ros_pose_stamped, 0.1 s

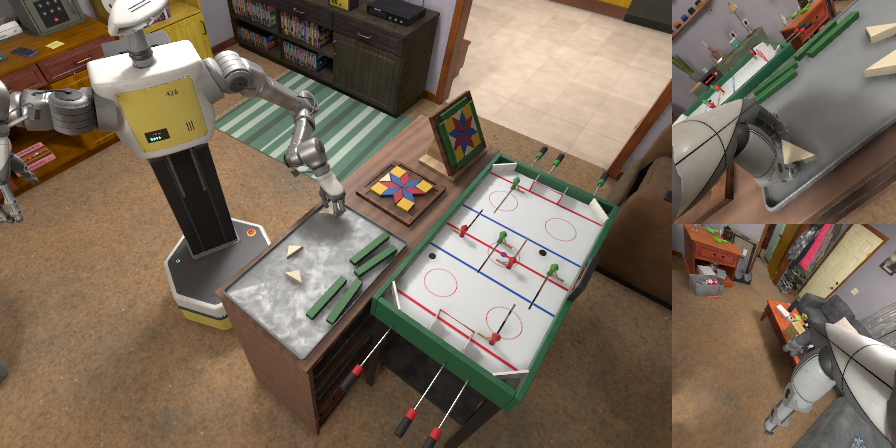R 376 -368 437, -1 0 -100, 91 -42 0, 104, tips 9 -10 133, 25 112 135, 7 113 135, -11 113 131. L 421 418 25, 1 0 -100, -96 -28 -1, 34, tips 14 -25 134, 26 -76 136, 7 -74 135, -11 -44 68. Base. Camera 1293 -21 1129, -56 30 -77, 46 89 0
right_pose: {position: {x: 0.3758, y: -0.3681, z: 0.4367}, orientation: {x: -0.843, y: -0.538, z: 0.002, w: 0.001}}
right_gripper: {position: 0.1037}
right_thumb: {thumb_x: 0.0088, thumb_y: -0.0100, thumb_z: 0.1331}
right_index: {index_x: 0.0249, index_y: 0.1123, index_z: 0.1349}
right_middle: {middle_x: 0.0065, middle_y: 0.1127, middle_z: 0.1353}
right_ring: {ring_x: -0.0114, ring_y: 0.1131, ring_z: 0.1313}
left_pose: {position: {x: 0.4206, y: 0.4182, z: 0.0249}, orientation: {x: -0.799, y: 0.602, z: -0.006, w: 0.004}}
left_gripper: {position: 0.0339}
left_thumb: {thumb_x: 0.0143, thumb_y: -0.0249, thumb_z: 0.1341}
left_index: {index_x: 0.0262, index_y: -0.0762, index_z: 0.1355}
left_middle: {middle_x: 0.0066, middle_y: -0.0738, middle_z: 0.1347}
left_ring: {ring_x: -0.0112, ring_y: -0.0435, ring_z: 0.0676}
base: {forward: 0.0000, left: 0.0000, turn_left: 0.000}

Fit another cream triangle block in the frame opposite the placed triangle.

right_pose: {position: {x: 0.3759, y: -0.3679, z: 0.4367}, orientation: {x: -0.843, y: -0.538, z: 0.002, w: 0.002}}
left_gripper: {position: 0.0189}
left_thumb: {thumb_x: 0.0141, thumb_y: -0.0314, thumb_z: 0.1331}
left_index: {index_x: 0.0257, index_y: -0.0716, index_z: 0.1347}
left_middle: {middle_x: 0.0066, middle_y: -0.0726, middle_z: 0.1345}
left_ring: {ring_x: -0.0112, ring_y: -0.0435, ring_z: 0.0653}
base: {forward: 0.0000, left: -0.0001, turn_left: 0.000}
